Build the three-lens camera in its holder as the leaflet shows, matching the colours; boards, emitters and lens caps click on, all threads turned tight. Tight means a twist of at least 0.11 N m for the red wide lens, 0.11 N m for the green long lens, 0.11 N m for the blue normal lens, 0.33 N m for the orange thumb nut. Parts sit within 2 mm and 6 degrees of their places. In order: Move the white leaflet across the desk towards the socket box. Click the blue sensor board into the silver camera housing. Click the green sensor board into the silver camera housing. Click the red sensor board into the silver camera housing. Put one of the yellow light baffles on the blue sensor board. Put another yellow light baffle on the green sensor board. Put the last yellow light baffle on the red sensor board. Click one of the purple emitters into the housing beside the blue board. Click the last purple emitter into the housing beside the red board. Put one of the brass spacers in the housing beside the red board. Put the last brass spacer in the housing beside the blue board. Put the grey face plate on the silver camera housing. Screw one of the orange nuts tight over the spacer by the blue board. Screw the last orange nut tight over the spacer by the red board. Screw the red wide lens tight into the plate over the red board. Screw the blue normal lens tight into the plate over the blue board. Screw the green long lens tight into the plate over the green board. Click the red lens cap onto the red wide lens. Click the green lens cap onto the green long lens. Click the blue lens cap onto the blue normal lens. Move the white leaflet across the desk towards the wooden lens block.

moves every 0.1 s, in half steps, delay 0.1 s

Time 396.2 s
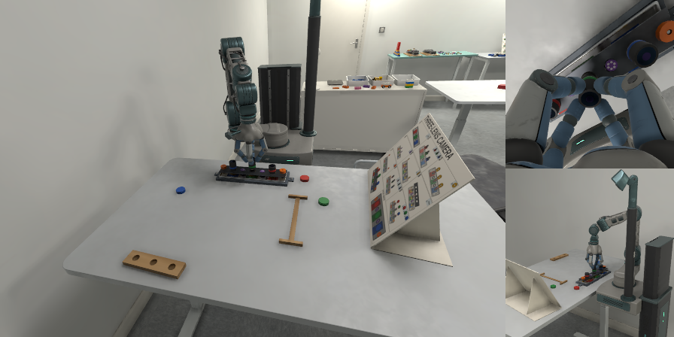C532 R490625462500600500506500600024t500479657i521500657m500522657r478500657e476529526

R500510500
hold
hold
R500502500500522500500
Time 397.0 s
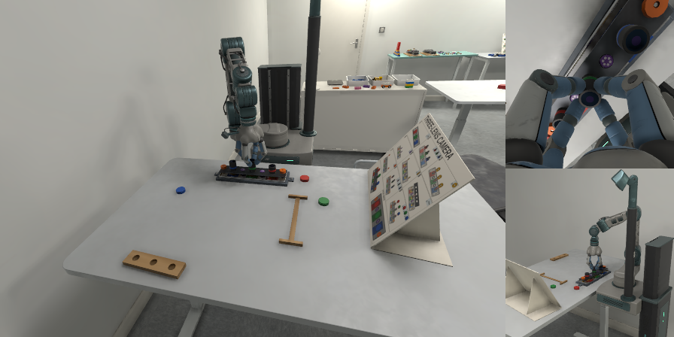C532 R490626462500600500555500584023t500479657i521500657m500522657r478500657e476529526

R500502500500608500500
R500502500500608500500
R500502500500610500500e509502499
R500502500500610500500
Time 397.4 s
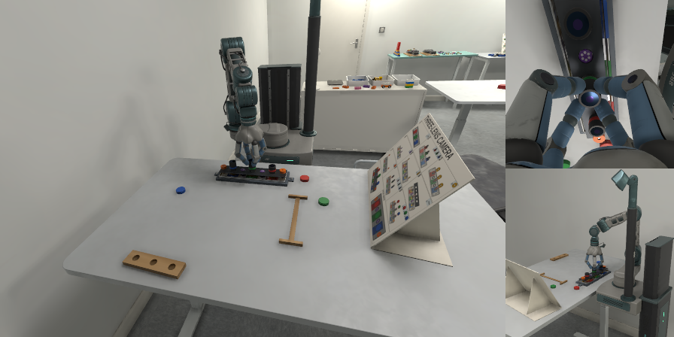C532 R490626462500600499595500530023t500479657i521500657m500522657r478500657e476529526

R500502500500608500500
R500502500501608498500
R500502500501608498500
R500502500500608500500
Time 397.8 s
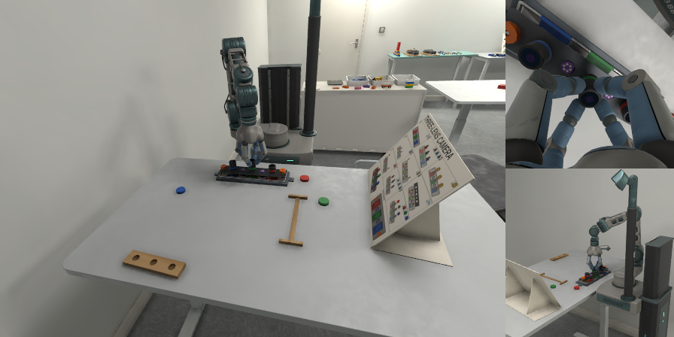C532 R490626463500600500588500452023t500479657i521500657m500522657r478500657e477529526

R500502500500608500500e511504500
R500502500500608500500
R500502500500608500500
R498502499501606498500
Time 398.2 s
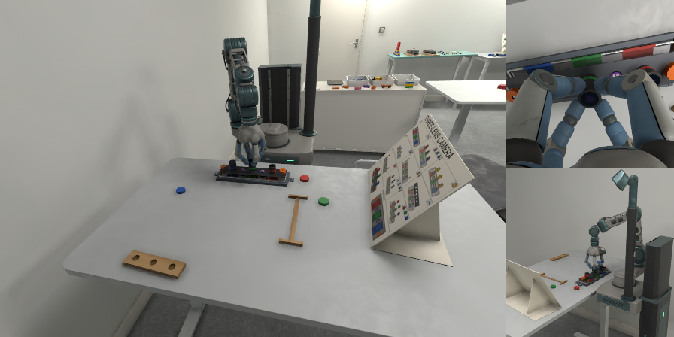C532 R490626463499600500518500402023t500479657i521500657m500522657r478500657e479529526

R500502500501606498500
R500502500500608500500i479499488m501479488r519499490
R500502500500608500500
R500502500498608499500
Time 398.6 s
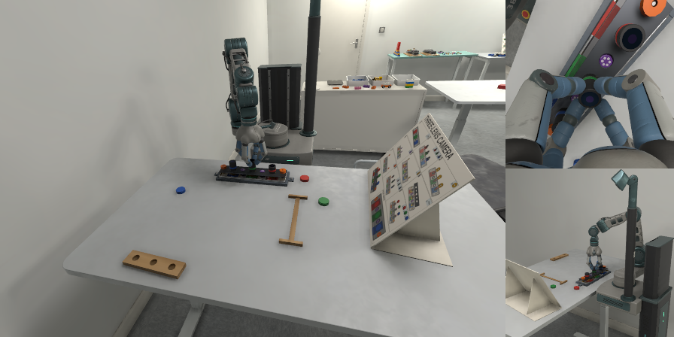C532 R490626463500600501451500413023t500479657i521500657m500522656r478500657e480530526

R498502499498606499500
R498502499500606500500
R500502500500608500500
R500502500500608500500
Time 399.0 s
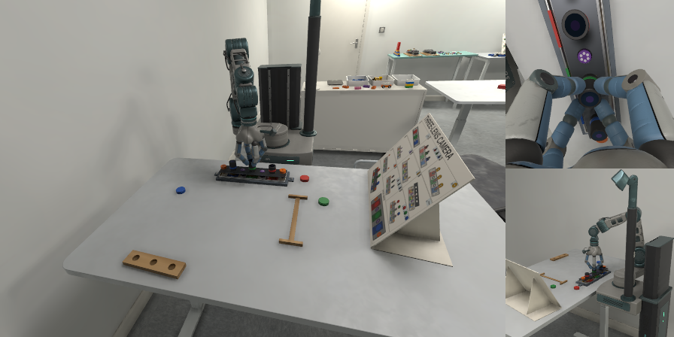C532 R490626462500600500401500484023t500479657i521500656m500522656r478500657e481530527

R500502500500606500500e494498498
R500502500500606500500
R498502499500608500500
R500502500498608499500
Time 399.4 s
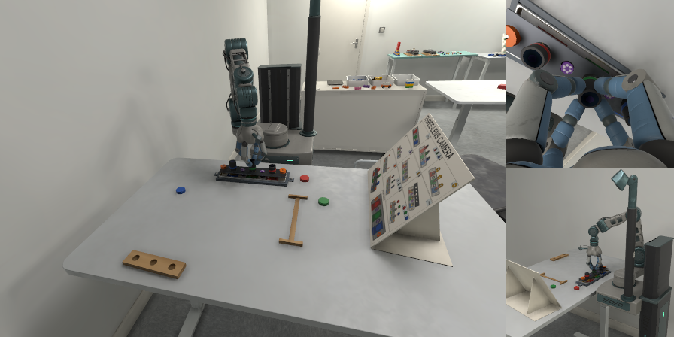C532 R490626462500600501414500551023t500479657i521500656m500522656r478500657e480530526

R500502500500600500500
R500502500500562500500
R500502500500524500500
hold
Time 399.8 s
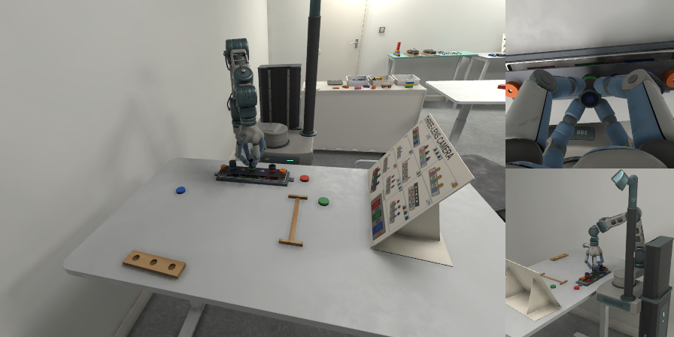C532 R490626462501600500456500590023t500479657i521500656m500522656r478500657e481530527

hold
R500502500500494500500t500509496i484499492m501484492r514499493
R500500500500488500500t500503499i494500498m500494498r505500498
R500500500500474500500t500499500i501500500m500501500r499500500
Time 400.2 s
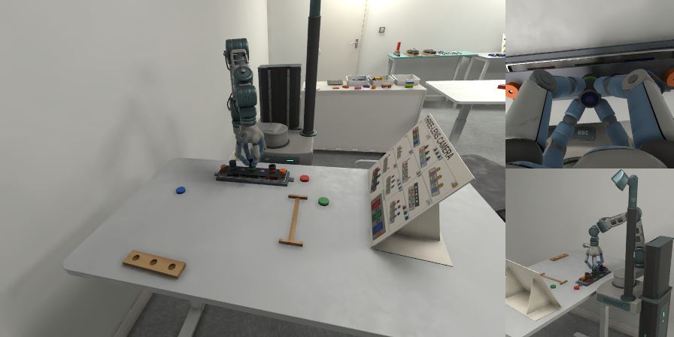C532 R490626462501600500455501589024t500479657i521500657m500522656r478500657e481530527

R500500500499454502500t500497500i503500500m500503500r497500500
R500500500499426502500t500495500i505500500m500505500r495500500
R499498502502402501500t500493500i506500500m500506500r494500500
R500498500502392501500m500504500r496500500
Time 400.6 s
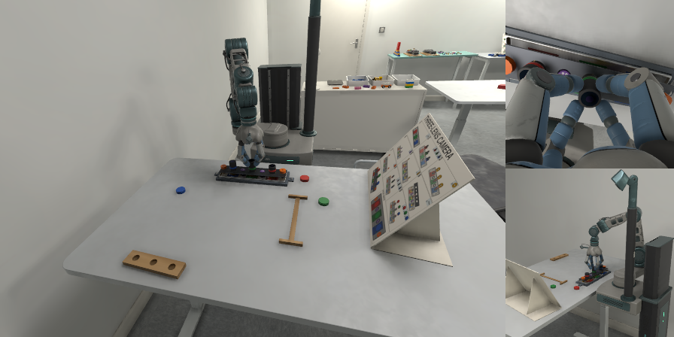C532 R490626462500600500422500562032t500475657i525500657m500526657r474500657e480530527

R500498500500390500500
R500498500500390500500m500500501e500500500
R500500500500390500500m500500501
R500500500500390500500r500500501
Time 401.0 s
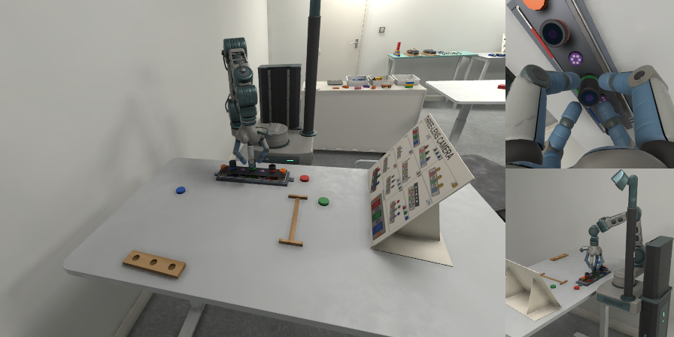C532 R490626462500600500401500486040t500470657i529500657m500529657r471500657e479529527

R500500500500390500500
R500500500500390500500
R500500500502390501500
R501500498502390501500
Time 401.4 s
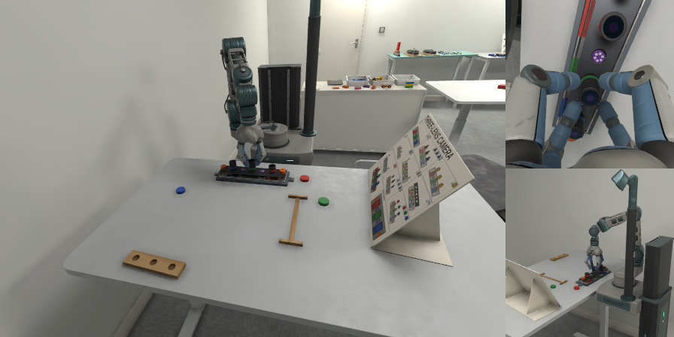C532 R490626463500600500443500418040t500470657i529500657m500529658r471500658e478529526

R500502500500390500500
R500500500500388500500
R500500500499388502500
R501500498499390502500
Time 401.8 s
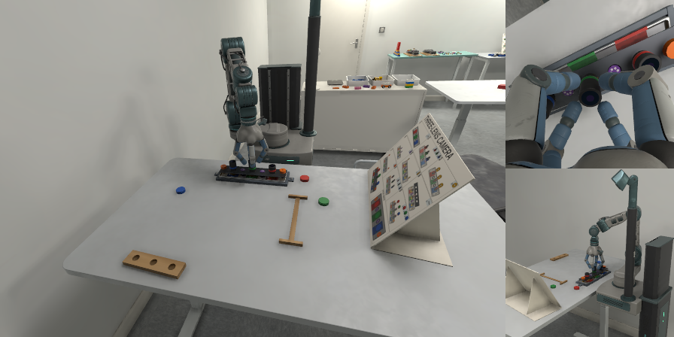C532 R490626462500600500531500405040t500470657i529500657m500529658r471500658e476529526

R500500500500390500500
R500500500500390500500
R500500500500390500500
R500500500499390502500
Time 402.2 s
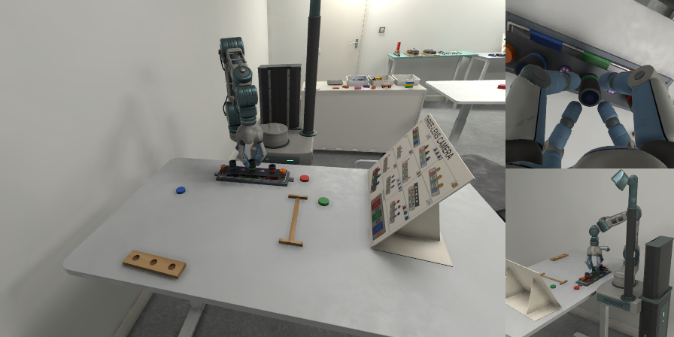C532 R490626462500600500586500449040t500470657i529500657m500529658r471500658e475529526

R500500500499390502500
R500500500501390503500
R500500500502390501500
R500500500500390500500
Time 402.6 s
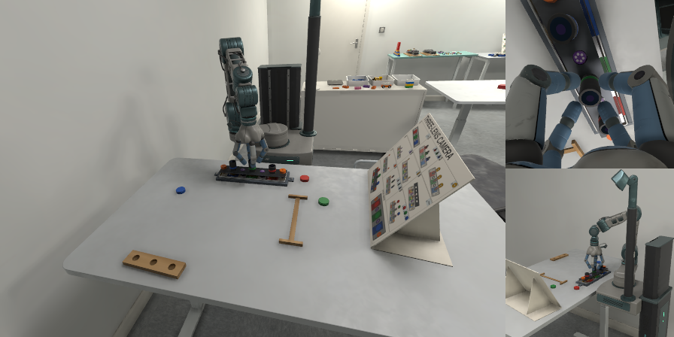C532 R490626462500600500593500538040t500470657i529500657m500529658r471500658e475529525

R499500502500390500500
R500500500500388500500
R501500498500396500500
R500500500500436500500
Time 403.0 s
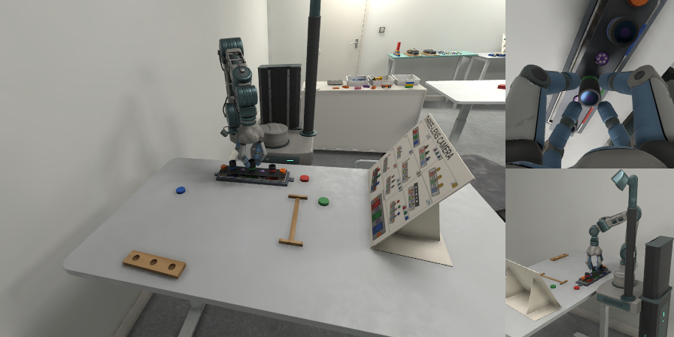C532 R490626462500600500537500593040t500470657i529500657m500529658r471500658e475529525

R499500502500476500500
hold
R500500500
Rt500505501i496500501m500495500r506500500
R500500500499506502500t500510501
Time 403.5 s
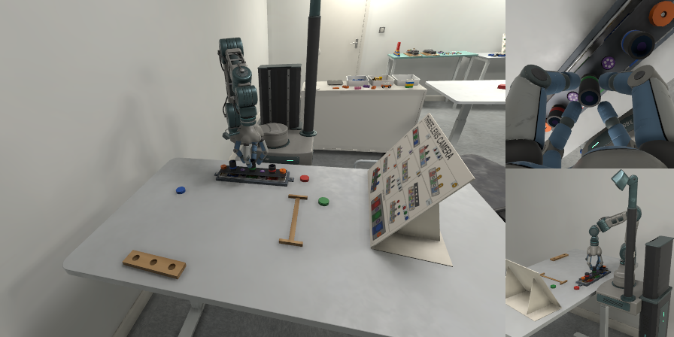C532 R490626462500600500527500596040t500470657i529500657m500529658r471500658e475529525

R500500500500512500500t500504500i495500500m500494500r506500500
R500502500500524500500t500505500i494500500m500494500r505500500
R500502500500542500500t500503499i496500499m500497499r504500499
R500502500500572500500t500507498i493500497m500494497r508500496
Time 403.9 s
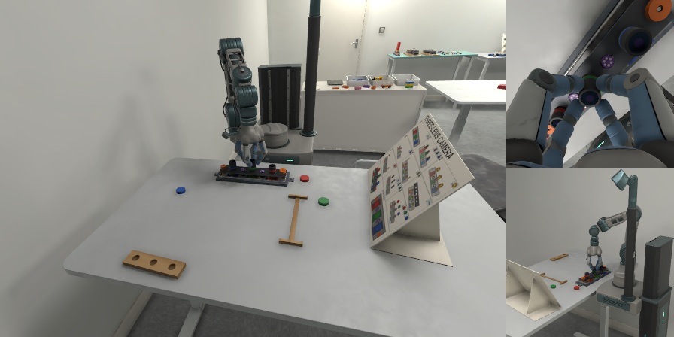C532 R490626462500600500536500593028t500477658i524500658m500523658r476500658e475529525

R500502500500598500500t500509495i489500494m500489494r512500493e506498500
R500502500500608500500t500510495i487500493m500486493r515500492
R500500500500610500500t500510495i487500493m500486493
R501500498500610500500
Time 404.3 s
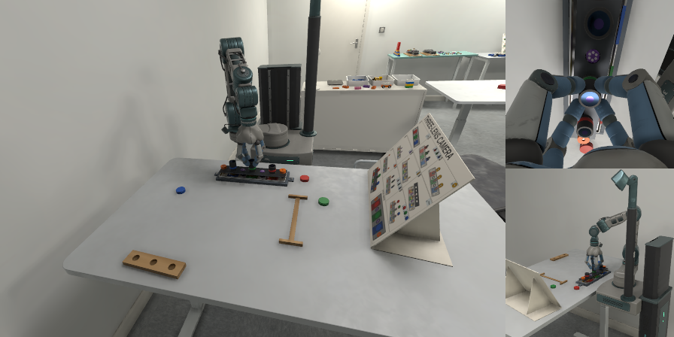C532 R490626463500600500590500544025t500479657i522500657m500522657r478500657e475529525

R500500500500612500500i487500494
R500500500498612499500
R501500498500610500500
R501500498500610500500
